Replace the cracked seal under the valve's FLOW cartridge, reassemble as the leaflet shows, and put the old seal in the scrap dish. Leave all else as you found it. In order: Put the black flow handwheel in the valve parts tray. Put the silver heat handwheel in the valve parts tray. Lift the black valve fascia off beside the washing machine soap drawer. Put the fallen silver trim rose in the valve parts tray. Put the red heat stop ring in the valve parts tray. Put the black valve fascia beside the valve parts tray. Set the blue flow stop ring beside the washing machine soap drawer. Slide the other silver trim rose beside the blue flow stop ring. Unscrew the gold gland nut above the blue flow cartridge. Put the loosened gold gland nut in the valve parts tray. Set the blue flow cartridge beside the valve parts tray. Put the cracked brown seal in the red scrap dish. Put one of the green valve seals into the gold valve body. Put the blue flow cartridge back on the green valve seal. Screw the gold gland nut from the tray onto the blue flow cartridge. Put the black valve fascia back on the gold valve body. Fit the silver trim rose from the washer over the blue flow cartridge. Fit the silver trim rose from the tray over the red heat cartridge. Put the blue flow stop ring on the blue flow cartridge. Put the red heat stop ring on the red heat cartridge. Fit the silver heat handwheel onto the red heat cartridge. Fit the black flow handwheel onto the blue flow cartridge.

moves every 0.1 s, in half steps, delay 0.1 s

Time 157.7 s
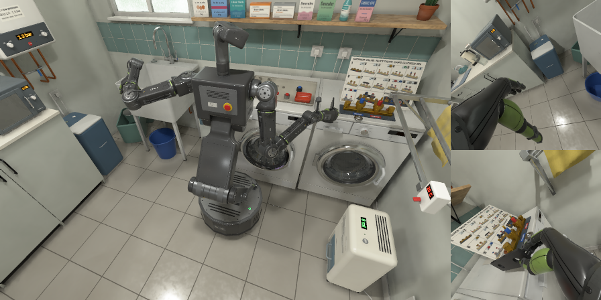C544 R653690530543529586589501455002t514538624i524555626m506555625r490543556l478542550e550710466 L332672582500600500599500489096t515512623i521394624m504394625r487393622l472396602e367645505

R506454438469500518500e564448425
R507472442467500518500e557444433
R511488447468498516500
R514500449468496516500
R514504453468494516500
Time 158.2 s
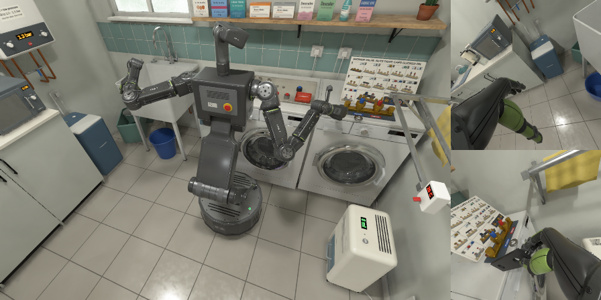C544 R654681513536558574589502455002t514538624i524555626m506555625r490543556l478542550e566696447 L332672582500600500599500489096t515512623i521394624m504394625r487393622l472396602e367645505

R511508459468494516500
R506512465468494514500
R502520472468492514500
R495526475468490514500
R491540479468490514500
